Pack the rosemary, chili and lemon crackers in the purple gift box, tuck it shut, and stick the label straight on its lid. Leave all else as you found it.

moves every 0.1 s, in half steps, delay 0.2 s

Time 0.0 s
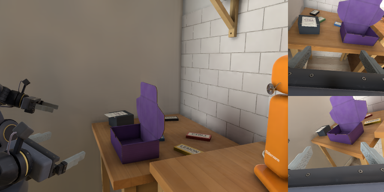C511 R446561387537511592587531462110e374497318 L395562493593532518523488403110e341497420

hold
R500496500 L500496500
R500486500e500488500 L500488500e500488500
R499474501e501474499 L499474501e500472503
R499464501e500462500 L499464501e500462503
R499454499e496458502 L499454499e500462494
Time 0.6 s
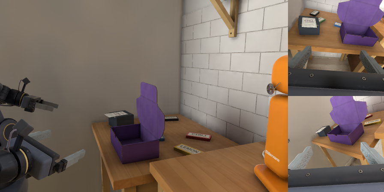C511 R446559387537511592587532462110e374496318 L395560493593532518523488403110e341496420

R500448500e490456502 L499448499e501462490
R499452501e493458502 L499452501e500462494
R499458501e500460500 L499460501e499460501
R499462501e501462499 L500462500e500460503
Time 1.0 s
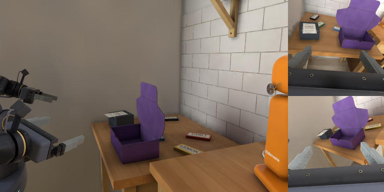C511 R446548387537511592587531462110e373487318 L395550493593532518523488403110e341488419

R500460500e501460499 L500460500e500458500
R499460499e500460500 L499460501e500460500
R497458500e500458500 L499458501e500460500
R499460501e500460500 L499460501e500460500
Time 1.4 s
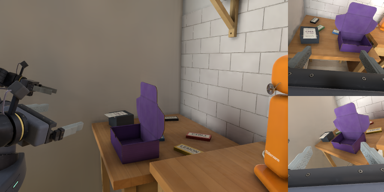C511 R446538387537511592587532462110e373476318 L395540493593532518523488403110e341477419

R500460500e503460500 L500462500e500460500
R500460500e503460500 L500460500e500460500
R499460501e503460500 L500460500e499458501
R499460501e500460500 L497460500e500460500
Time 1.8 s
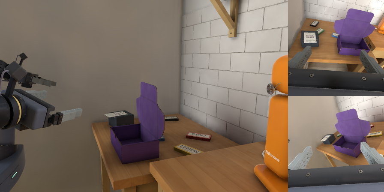C511 R446531387537511592587532462110e373469318 L395532493593532518523488403110e341470419

R499460501e500460500 L497460500e501460501
R500466500e507460498 L499466501e500456508
R500480500e513470498 L500480500e498462514
hold
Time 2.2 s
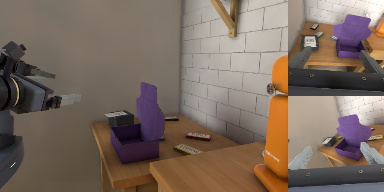C511 R446521387537511592587531462110e374458318 L395523493593532518523488403110e341459419

hold
hold
hold
L499498501
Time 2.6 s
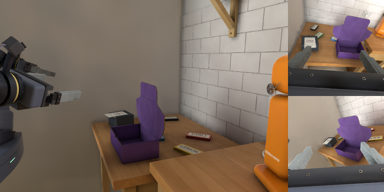C511 R446521387537511592587532462110e375456318 L395522493593532518523487403110e341456420

B501500500
B506503503
B516508508
B528513512
B538517516
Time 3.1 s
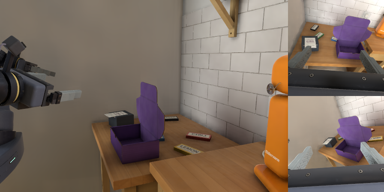C511 R447520387536510593587531462110e376456318 L395521494593531518523488403110e342456421

B547521521
B553525524
B554526524
B555526525
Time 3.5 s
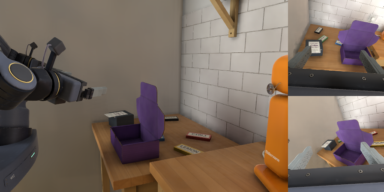C511 R466520404531510595589531467110e402456332 L408521507592532524529488405110e361456432

B553525524
B549522521
B542519519
B532515515
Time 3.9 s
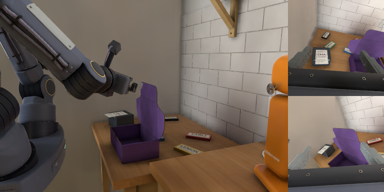C511 R486520424524511596591532473110e423456345 L421522522590532530535488407110e377456443

B522510510
B510504504
hold
hold
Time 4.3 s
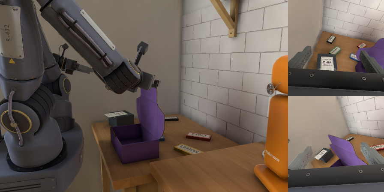C511 R499521438520511597592532478110e440456357 L430522534589532534539487409110e389456452

hold
hold
hold
hold
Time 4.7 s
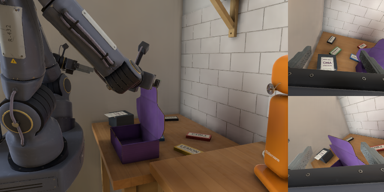C511 R499520438520511597592531478110e441456357 L430521534589532534539488409110e389456452

R509498511496496499500
R523496525491490497493
R541494541486482498500
R556492552483474498488
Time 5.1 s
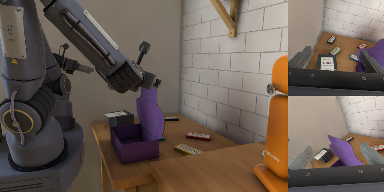C511 R500520439519512598593531478110e442456358 L430521534589532534539488409110e389456452

R564496560480472495500
R563502562479472494494
R561508560480472492500
R561518557480472492495
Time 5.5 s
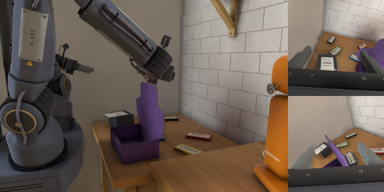C511 R512519450502524597596527492098e456459362 L430521534589532534539488409110e389456452

R561536552481474491500
R558552543481474488495
R551568531483472486500
R543580516483472486500
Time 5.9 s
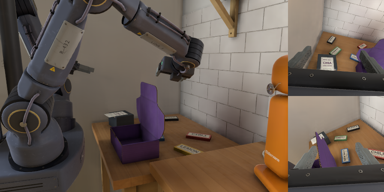C511 R526524462483539590597521509087e475467373 L430521534589532534539488409110e389456452

R535586503483472486500
R530588495484472485496
R526592486485474484500
R526596481487474482500
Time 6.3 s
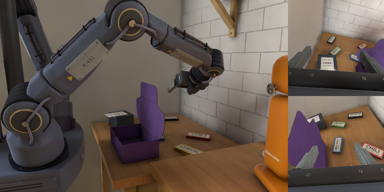C511 R536541467468553578595515529082e490481386 L430522534589532534539488409110e389456452

R525594477487472482500
R523588475488472483500
R522586474489472482500
R520584472489474482500
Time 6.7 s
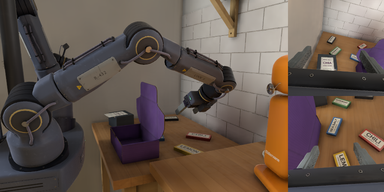C511 R543565462460567562587506550078e501499396 L430521534589532534539488409110e389456452

R515566478492480485500
R509542487495488490500
R504520493497494494500
hold
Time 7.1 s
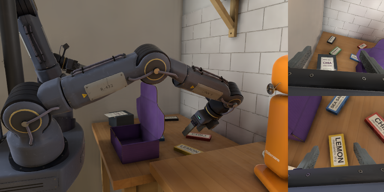C511 R547580457458575551578501563078e504508399 L430522534589532534539488409110e389456452

hold
hold
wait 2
R497496500
hold
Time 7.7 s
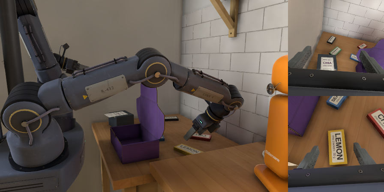C511 R548583457458577549576500565078e504510400 L430522534589532534539488409110e389456452

hold
hold
R492514506
R485530516
R477546525
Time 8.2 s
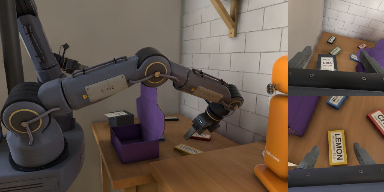C511 R548583457458577549576500565078e504510400 L430522534589532534539488409110e389456452

R477556528
R480554522
R488540513
R492528506
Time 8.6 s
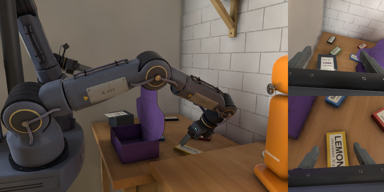C511 R544593462458576549576500565078e505513403 L430522534589532534539487409110e389456452

R494518503
R497510500
hold
hold
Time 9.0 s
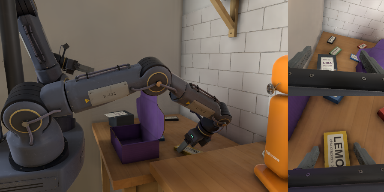C511 R542600464458577549576500565078e505517404 L430521534589532534539488409110e389456452

R497498500500498500472
hold
hold
hold
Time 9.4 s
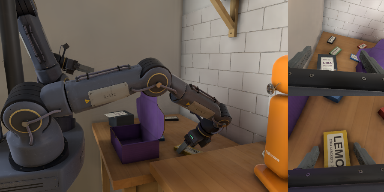C511 R542600464458576549575500566078e505517404 L430521534589532534539488409110e389456452

hold
hold
R499498499
hold
